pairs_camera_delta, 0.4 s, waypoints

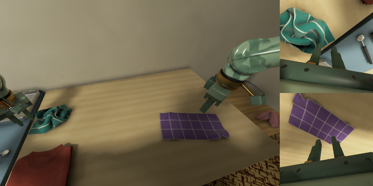R 247 51 449, -10 67 73, -72 46 -52, 28. L -483 116 508, -7 70 71, -64 51 -58, 27. Base. Head 0 42. Camera 1281, 0 -74 -67

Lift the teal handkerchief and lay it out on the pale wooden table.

R: position x=+0 y=+0 z=+0 | L: position x=-11 y=+41 z=+24 rotation rx=-2.4 ry=+1.3 rz=-2.9 grip=-3 | base forward=+0 left=+0 turn_left=+0.0
